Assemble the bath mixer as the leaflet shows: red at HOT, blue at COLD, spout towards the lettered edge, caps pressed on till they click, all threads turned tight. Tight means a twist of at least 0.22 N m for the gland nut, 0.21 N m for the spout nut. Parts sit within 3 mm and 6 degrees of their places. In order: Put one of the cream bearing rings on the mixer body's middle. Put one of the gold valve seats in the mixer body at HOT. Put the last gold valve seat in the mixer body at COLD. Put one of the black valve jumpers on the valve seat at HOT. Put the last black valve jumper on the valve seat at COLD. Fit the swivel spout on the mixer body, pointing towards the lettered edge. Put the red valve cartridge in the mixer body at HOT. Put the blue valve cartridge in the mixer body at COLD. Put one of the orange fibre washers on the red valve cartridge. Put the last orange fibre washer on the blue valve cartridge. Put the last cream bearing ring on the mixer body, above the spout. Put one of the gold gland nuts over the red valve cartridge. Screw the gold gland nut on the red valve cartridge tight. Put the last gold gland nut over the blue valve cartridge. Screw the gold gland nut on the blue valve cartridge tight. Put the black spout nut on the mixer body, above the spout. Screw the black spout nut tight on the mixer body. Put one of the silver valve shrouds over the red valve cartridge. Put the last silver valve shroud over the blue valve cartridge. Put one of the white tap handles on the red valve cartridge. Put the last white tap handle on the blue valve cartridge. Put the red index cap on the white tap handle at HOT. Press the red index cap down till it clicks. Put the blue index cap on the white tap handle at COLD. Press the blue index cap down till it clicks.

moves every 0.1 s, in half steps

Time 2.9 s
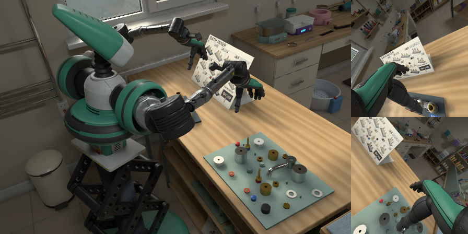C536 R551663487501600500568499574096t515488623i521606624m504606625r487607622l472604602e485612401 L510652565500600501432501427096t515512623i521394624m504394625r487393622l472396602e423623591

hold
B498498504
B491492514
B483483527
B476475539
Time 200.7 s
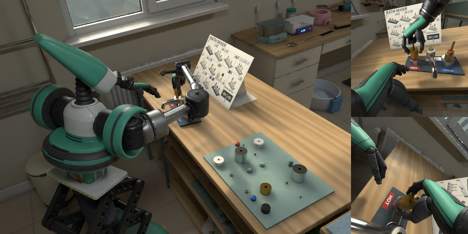C536 R484711602501600499466501594043t515518624i524576625m506576625r490540565l478539558e504667497 L445714588536589472430506429096t515512623i521394624m504394625r487393622l472396602e336713566

R502500502502400502500
R500500502502412502500t500505500i500496500m500495500
R498500500500446500500t500505500i500501500m500500499
R500498500500480500500t500506499i499498500m500497499
R500498498t501514497i499494499m500493498r500500497l501500498
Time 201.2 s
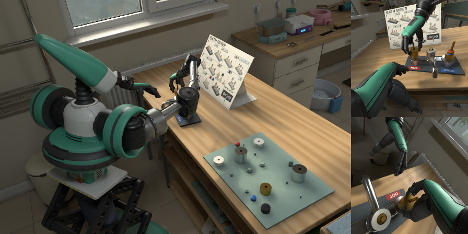C536 R484711602500600500420500560036t515522625i524573625m506573625r490540566l478539559e495669508 L445714588536589472430506429096t515512623i521394624m504394625r487393622l472396602e337713566

Rt501520495i499490498m500489497
Rr500500497l501500497
Rt501520495i499490498m500488497r500500497
Rt500515496i499493498m500491497r500500497l501500498
Rt500514497i499494499m500491498r500500497l500500498
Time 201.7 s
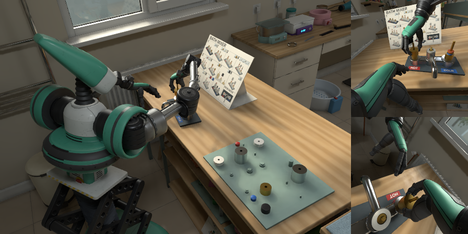C536 R484711602500600500420500560033t515523624i524571625m506571625r490540561l479539556e495670508 L445714588536589472430506429096t515512623i521394624m504394625r487393622l472396602e336713566

R498496500r500500497l500500498
Rm500492498l500500498
Rr500501497l500501498
hold
hold
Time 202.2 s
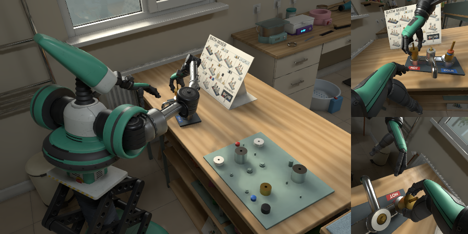C536 R484710602500600500420500560034t515522625i524571625m506571626r490541557l479540553e495670508 L445714588536589472430506429096t515512623i521394624m504394625r487393622l472396602e336713566

R500498500500542498500r499501499l500501499e537494463
R498498500500582498500
R498498498502602500500
R498498498502600502500t501518496i499494499m500492498r500502499l500501499
R496498499500600502500t502519495i499493499m500490497e518460474
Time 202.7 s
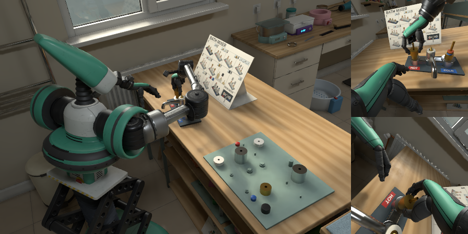C536 R484711602500600500469500595033t514522625i524571625m506571626r490542556l478541552e505666497 L445714588536589472430506429096t515512623i521394624m504394625r487393622l472396602e336713566

R496498499498600500500t503521494i499491498m500489496e503474496
R496498499498602500500
R498498502500606500500
R498498502498612500500m500488496
R498498502498614498500e442484567
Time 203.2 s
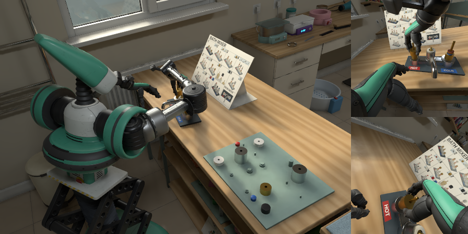C536 R484711602499600500555500584033t513523624i524570625m506571625r490543556l478542551e502662501 L445714588536589472430506429096t515512623i521394624m504394625r487393622l472396602e337713566

R498498502498616498500
R498498502498616498500t505520495e413492579
R500498502496612499500t503513497i499495499m500493498
R500498502496602499500t501502500i500499500m500499500e394500570
R500498502498592500500t500499500i500501500m500501500
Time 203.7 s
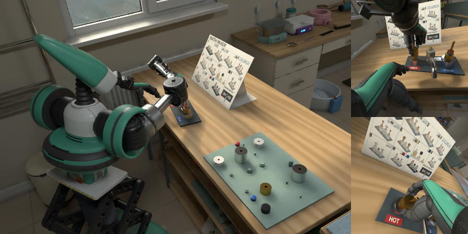C536 R484711602499600501600501504034t512522624i524570625m506572625r490543556l478542551e481661518 L445714588536589472430506429096t515512623i521394624m504394625r487393622l472396602e337713566

R498498500498542500500i500502500m500502500
R498500498498476500500t501499500i500503500m500502500
R499500496498426500500t500498500i500503500m500501500
R501500494500404500500t500497500i500503500m500502500e597486439
R499500496500394500500t500497500r500499501l500499501
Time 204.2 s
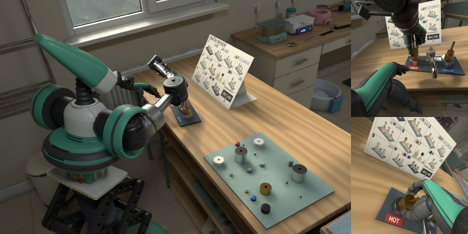C536 R483711603500600500597500524040t513519624i524574625m506575626r490543556l478542551e486660515 L445714588536589472430506429096t515512623i521394624m504394625r487393622l472396602e337713566

R498498498500388502500t501498500m500501500r500499502l500500503
R496498497500386502500t502499500r500498506l501498505e575504425
R500498498502386502500i499500500r500499504l500499503
R500498498502386502500t501500500l501498505
R502498498502392502500r500498503e532522458
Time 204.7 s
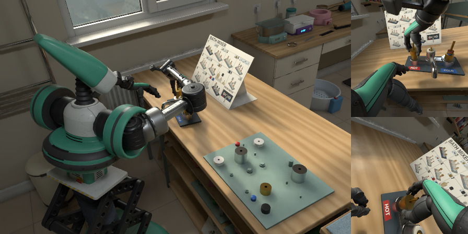C536 R483710602500600499535501594043t515518624i524575625m506576626r490541561l478540556e503661499 L445714588536589472430506429096t515512623i521394624m504394625r487393622l472396602e336713566

R502498500502398502500r500498504l501499503
R504498503502400502500l500500502
R504500501502402502500r500500502
R502500500502400502500t500505500i500495500m500494499r500501502
R502500502502400502500
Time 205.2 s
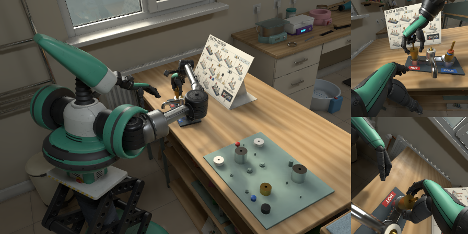C536 R484710602500600499451501587041t515518624i523574625m506575626r490539565l478539560e503668499 L445714588536589472430506429096t515512623i521394624m504394625r487393622l472396602e336713566

R500500502502412500500t500505500i500495500m500494500
R498500500500446500500t500501500i500499500m500499500
Rt500510498i500496499m500497499r500500499l501500499
Rt501516497i499494499m500495498r500500497l501500497
hold
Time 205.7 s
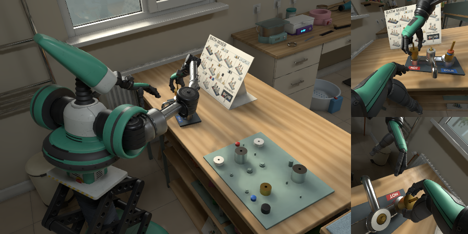C536 R484710602500600500420500560034t515522624i524571625m506571625r490540565l479539559e495669508 L445714588536589472430506429096t515512623i521394624m504394625r487393622l472396602e337713566

R500498500500504500500t501515497i499492499m500493498r500500497l501500497
R500498500500534500500r500500497l501500498e533496468
R498500500500574500500r500500497l500500498
R498500498500598500500r500500497l500500498
R498498498502600500500t502517496i499492498r500500497l500500498
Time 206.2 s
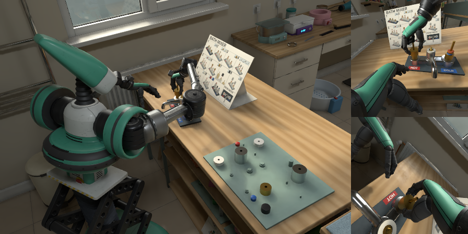C536 R484710602500600499451501587034t514522624i524571626m507571625r490540560l479539555e503668500 L445714588536589472430506429096t515512623i521394624m504394625r487393622l472396602e337713566

R496500499500598500500t503519495i499491497m499492497l500501498e520460472
R496500499500598500500t503521495i499490497m499491497r500501498l500501498e505472493
R496500499500600500500t504521495l500501498
R496500499500606500500
R498500502498612500500t505520495m500490497r499501499l500501499
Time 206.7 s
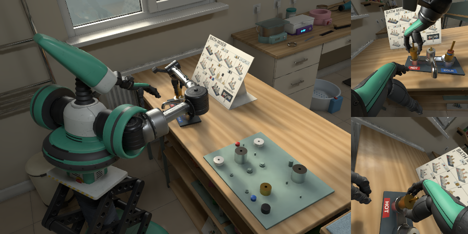C536 R484711602499600500534500594033t513523624i524571625m506571625r491540558l479541552e504662498 L445714588536589472430506429096t515512623i521394624m504394625r487393622l472396602e336712566

R498500502498616500500
R498500502496616497500
R498500502496616497500r500501499e415494579
R500500502496612497500t503514497i499493499m500493498e402490580
R500500502498604498500t501504500i500498500m500498500
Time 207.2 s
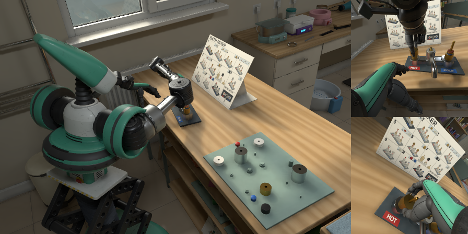C536 R484711602499600501597501524033t514522624i524571625m506571625r490542556l478541551e487660515 L445714588536589472430506429096t515512623i521394624m504394625r487393622l472396602e337713566

R499500504498596498500t500499500i500501500m500501500r500499501
R500500502498554500500i500502500m500502500
R498500498498488500500t501499500i500503500m500502500
R499500496498436500500t500498500i500503500m500501500e572486461
R499498494500406500500t500497500m500502500
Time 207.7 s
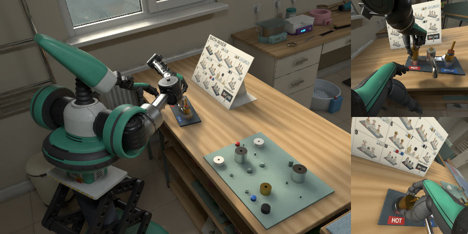C536 R483711603500600500600500503039t514520624i524574625m506574625r490541557l478541551e481661519 L445714589536589472430506429096t515512623i521394624m504394625r487393622l472396602e337713566

R499498496500394502500
R498500498500388502500t501498500i500501500m500501500r500500502l500499501e589496425
R498500498500386502500t501499500r500500504l500499504
R498498498502384500500l500499503
R500498498502386500500t501500500r500500506l501499505e551516440
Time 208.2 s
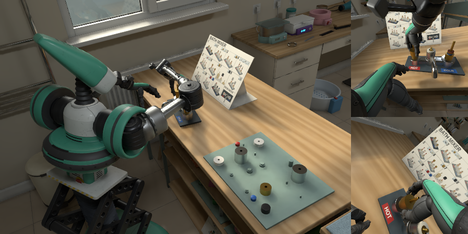C536 R483711602500600499556501583043t514518624i524575625m506576625r490541561l478540554e501660502 L445714588536589472430506429096t515512623i521394624m504394625r487393622l472396602e336713566

R502498500502392502500l501499504
R502496500502398502500r500500504l501499504
R502498500502400502500l500500502
R504498501502400500500
R502500502502400502500t500505500i500496500m500495500l500500501
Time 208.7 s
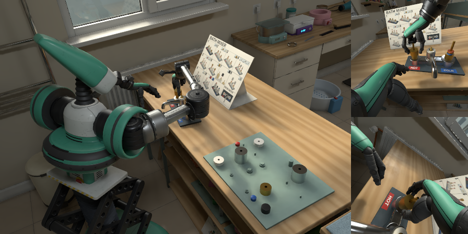C536 R484711602501600499470501595043t515518624i524575625m506576625r490541566l479539559e505667497 L445714588536589472430506429096t515512623i521394624m504394625r487393622l472396602e336713566

R502500502500400502500i500495500
R500500502500406502500t500505500i500495500m500495500
R498500500502438500500t500500499i500499500m500499500
Rt500508498i499497499m500496498r500500499l500500499
Rt500517497i499494499m500494498r500500497l500500497
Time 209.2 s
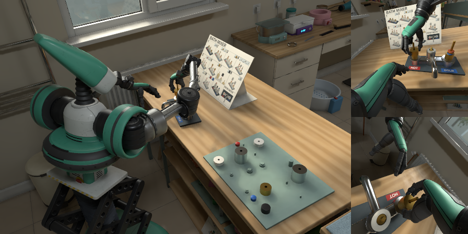C536 R483711602500600500420500560036t516520624i524571625m506571625r490541566l479539559e495670508 L445714589536589472430506429096t515512623i521394624m504394625r487393622l472396602e337713566

Rt501521495i499491498m500491497l501500497
Rr500500497
R500498502498526500500t501516496r500500497l501501498e521494479
R500498502498566500500t500513497i499493499m500492498l501501498
R498498500500594500500t500515497r500500497l500500498
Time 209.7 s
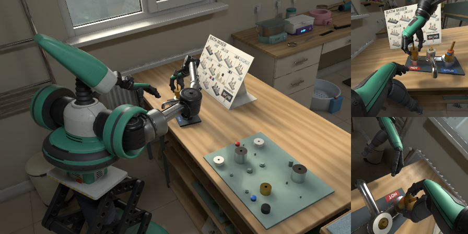C536 R484711602500600499433501575033t516522624i524570625m506571625r490541561l479540555e499669504 L445714588536589472430506429096t515512623i521394624m504394625r487393622l472396602e337713566

R498498498502602500500l500500498
R496498499502600500500t501518496i499492498m500491497r500501497l500500498e527462463
R496500499500598502500t502520495i499491498m499490497l500501498e510470487
R498500500500600502500r500501498l500501498
R498500500498606502500t503520495r499501498
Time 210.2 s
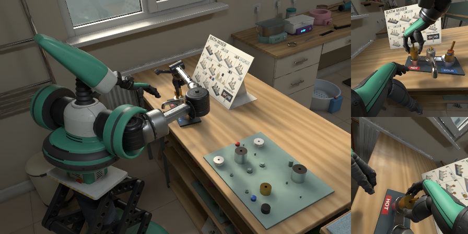C536 R484711602500600500513500599033t514522624i524570625m506571625r490541558l479541552e505663496 L445714588536589472430506429096t515512623i521394624m504394625r487393622l472396602e337713566

R498500500498610500500l500501499
R498500502498614498500
R498500502498616498500
R500500502498616500500
R500500500496614499500t503516496i499493498m500491497r500501499e405494578
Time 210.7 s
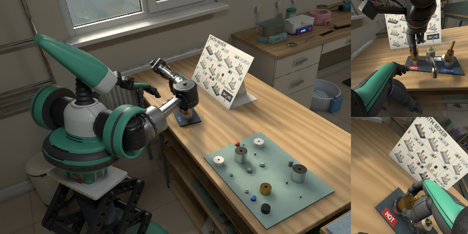C536 R484711603500600501589500546033t514522624i524569625m506571625r490542556l478542551e493661510 L445714588536589472430506429096t515512623i521394624m504394625r487393622l472396602e337713566

R500500500496606499500t501506499i500498499m500497499r500501500
R500500502496598499500t501500500i500501500m500501500r500499500
R498500500498566500500t500499500i500502500m500502500r500499500
R496500497498502500500t501499500i500503500m500502500
R499500496500444500500t500498500i500503500m500501500e567488465
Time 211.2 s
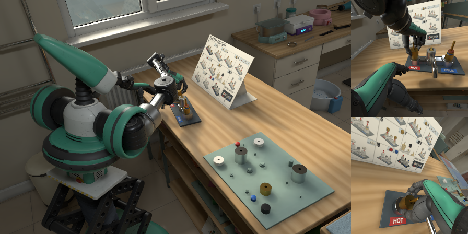C536 R483711603500600500599500487037t513521624i524572625m506575626r490542556l478542551e475662522 L445714589536589472430506429096t515512623i521394624m504394625r487393622l472396602e337713566

R501500494500410502500t500497500i500503500m500502500
R499500494500396502500i500503500r500500501l500500501
R497500495500388502500t501499500m500501500r500500502e591496428
R496498497500386502500r500499504l500500503
R498498498500386502500l501498505e564504432
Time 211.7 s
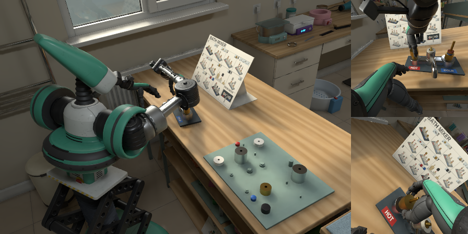C536 R483711602500600499573500568043t514518624i524575625m506576626r490541558l478542553e497660506 L445714588536589472430506429096t515512623i521394624m504394625r487393622l472396602e336713566

R500498498502386502500t501500500r500499506l500499503
R502500498502390502500
R502500498502396502500r500500504l501499503
R502498500502400500500
R504498503502402502500r500500502l501499503
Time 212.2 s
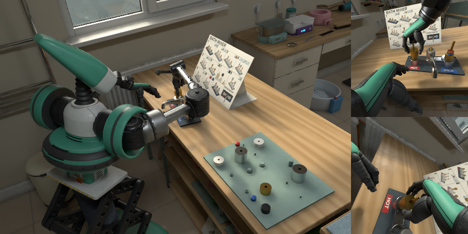C536 R483711602501600499490501599043t515518624i524575625m506576626r490540565l479539558e505665496 L445714588536589472430506429096t515512623i521394624m504394625r487393622l472396602e336713566

R502500502502400502500t500503500i500498500m501496499
R502500502502400502500t500505500i500496500m501494499l500500501
R502500502502402502500m500495500
R500500500502432502500t500499500i499496500m500496500
R498500500500468500500t499500500i499500500m500501500
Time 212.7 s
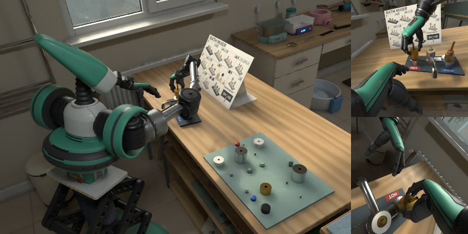C536 R484711603499600500422499563036t515520624i524572625m506571625r490540566l479539559e495670508 L445714588536589472430506429096t515512623i521394624m504394625r487393622l472396602e337713566

Rt500508499i499498500m500498499r500500499l500500499
Rt501517497i499495499m500495498r500500497l500500497
Rt502521495i499491498m500491497l501500497
Rr500500497
Rt502516496r500500497l501501498
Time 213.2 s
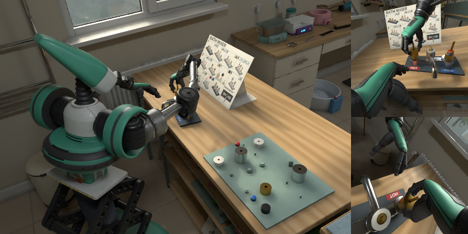C536 R484711602500600500420500560033t515523624i523571625m506571625r490540563l479539556e494670509 L445714588536589472430506429096t515512623i521394624m504394625r487393622l472396602e337713566

Rt501513498i499493499m500493499l501501498
Rr500500497l500500498
Rt501513497r500500497l500500498
Rl500500498
Rr500501497l500501498
hold
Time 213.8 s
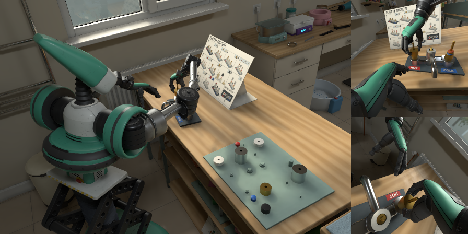C536 R484711602500600500420500560034t515522624i523571625m507570625r490540558l479540553e494670509 L445714588536589472430506429096t515512623i521394624m504394625r487393622l472396602e336713566

R500500500500520500500e521494483
R500500500500558500500r500501499l500501499
R498500500500590500500
R498500498500600500500t502516497m499494498r500501499
R496500499500600502500t502518496i499492498m499492497r499501499
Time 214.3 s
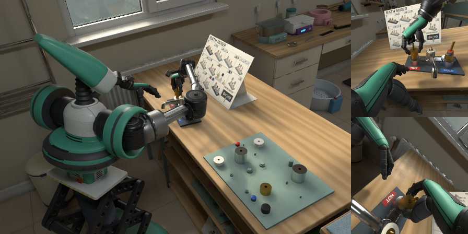C536 R484711602501600499460501592034t514522624i523571625m506570625r490542557l478541551e504668498 L445714588536589472430506429096t515512623i521394624m504394625r487393622l472396602e336713566

R496500499500598502500t503519496i499491498m500491497
R496500499500600500500t503520495m500491497r500501499
R496500499498604500500
R496500501498610500500
R496500501498614500500
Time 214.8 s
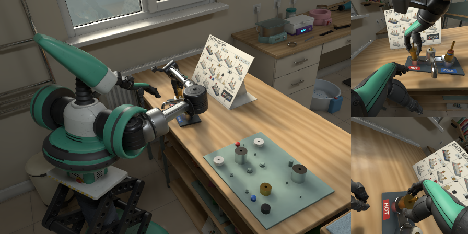C536 R484711602499600500545500589033t514522624i524571625m506570625r490543556l478542551e503662500 L445714588536589472430506429096t515512623i521394624m504394625r487393622l472396602e337713566

R498500502498614498500
R497500504498614498500
R497500504496616499500t504518496i499492498e404494580
R497500504498610500500t502508499i500496500m500496499
R499500504498598500500t501500500i500501500m500501500
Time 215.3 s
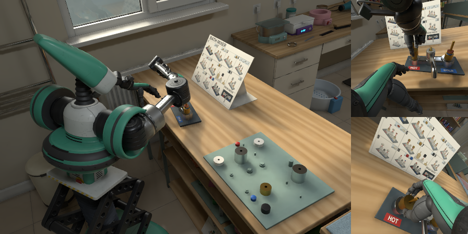C536 R484711603500600501599500514033t513522624i524570625m506570625r490543556l478542551e484661517 L445714588536589472430506429096t515512623i521394624m504394625r487393622l472396602e337713566

R498500502498576500500t501499500i500502500
R498502500496516499500t502499500i500503500m500501500
R496502497498454500500t501499500i500503500m500501500e550490474
R499500496500414500500t500497500i500503500m500501500
R499498494500398502500m500502500
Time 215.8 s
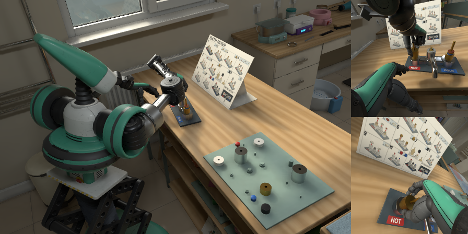C536 R484711603500600500599500513040t514519624i524574625m506574626r490543556l478542551e483661517 L445714588536589472430506429096t515512623i521394624m504394625r487393622l472396602e336713566

R497498495500390502500r500500501l500500501e593494428
R496498497500386502500t501500500r500500503l500500503
R498498498502386502500m501500500r500497505l500499503
R500500498502386502500i500501500m501500500r500498506l501498505e555512439
R502498498502390500500t501500500r500499503l500499503
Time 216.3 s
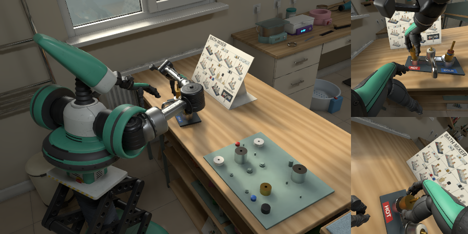C536 R483711602500600499545501589042t514518624i524575625m506576626r490540561l478540555e502662500 L445714588536589472430506429096t515512623i521394624m504394625r487393622l472396602e336713566

R502496500502394500500r500500502l500500503
R502498500502400502500r500500502l500500502
R504498501502402502500
R502500500502402502500t500502500i500498500m500497500r500500503l501499502
R502500502500398502500t500505500i500495500m500494500
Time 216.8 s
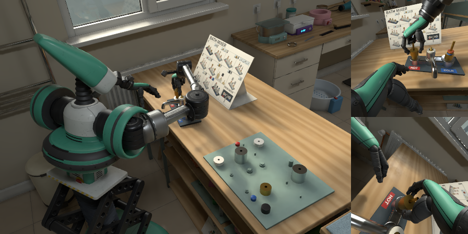C536 R484711602501600500460501592042t515518624i524576625m507575626r490540564l478540558e504668498 L445714588536589472430506429096t515512623i521394624m504394625r487393622l472396602e336713566

R502500502500396502500
R500498502502424502500t500504500i500495500m500494500
R496500499502464500500t500502500i500499500m500498499
Rt500511498i499497499m500496498r500500499l500500499
R500500498t500516497i499495499m500494498r500500497l500500497
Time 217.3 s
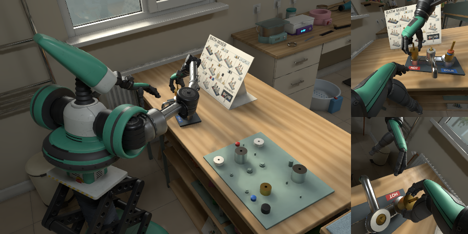C536 R484711603500600500420500560036t515520625i524571625m506571625r490540565l479539559e494670508 L445714588536589472430506429096t515512623i521394624m504394625r487393622l472396602e337713566

Rm500493498l501500497
R500500500500514500500t501515497i500494499m500492498r500500497
R500500500500552500500r500500497l501501498e544496456
R500500500500586500500l500500498
R498500498500600500500r500500497l500500498
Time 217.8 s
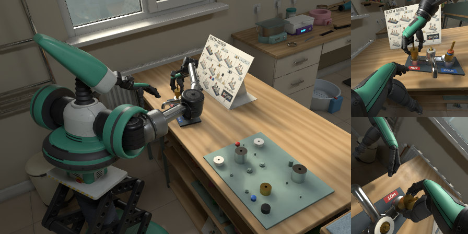C536 R484711603501600500442501582034t515521624i524570625m507570626r491540561l479540555e501669501 L445714588536589472430506429096t515512623i521394624m504394625r487393622l472396602e336713566

R496500497500600502500t501517496i499494499m499491497r500500497l500500498
R496500499500598502500t502519496i499493499m499490497l500501498
R496500499500598500500t503521495i499492498m499489496r499501498l500501498e500492500
R496500499500602500500t504521495e487506518
R496500501498610500500l500501499
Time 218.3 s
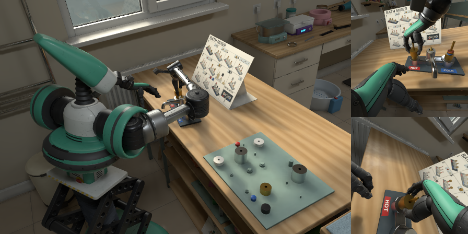C536 R484711602500600500524500597033t513522624i524570625m506571626r490541557l479540552e505666497 L445714588536589472430506429096t515512623i521394624m504394625r487393622l472396602e336712566

R498500502498618500500m500488496r500501499l500501499
R497500504498622500500
R497500504498622498500t503514497i499495499m500493498e419492580
R497500504498622498500t501503500i500499500m500498500
R498500502498594498500t500499500i500501500m500501500r500499501l500499501
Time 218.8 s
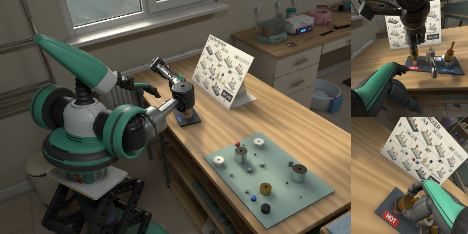C536 R484711603500600501595500530034t513521624i524570625m506571626r490542557l478541551e489665513 L445714588536589472430506429096t515512623i521394624m504394625r487393622l472396602e337713566

R498500500498512500500i500502500m500502500
R498500498498432500500t501498500i500503500m500501500e556496457
R499498494498388500500t501497500i500503500m500501500
R499498494500380500500t500497500i500503500m500502500
R499500496500380502500e569510427
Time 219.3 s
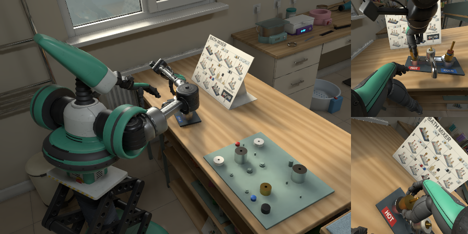C536 R483711602500600500573500569041t514518624i524574625m506575626r490541558l478540552e498665506 L445714588536589472430506429096t515512623i521394624m504394625r487393622l472396602e337713566

R500500498500382502500t500499500r500500501l501500501
R502496500502386500500t501500500i500501500r500500504l500500503
R502498500502392500500r500499504
R502498500502396502500r500498503l500499502
R504498501500396502500t501501500m500498500r500500505l501499505
